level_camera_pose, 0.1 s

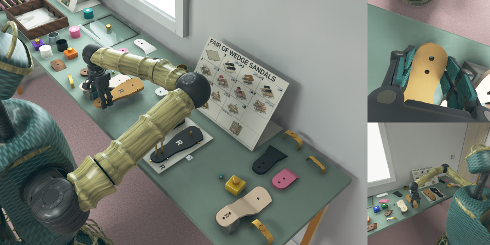R -344 1083 1239, 0 100 0, -66 0 75, 57. Base. Camera 1138, 0 70 71, 100 0 0
R414771560500600500434500575057 B500500500

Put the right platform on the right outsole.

R419761554500600500434500575046
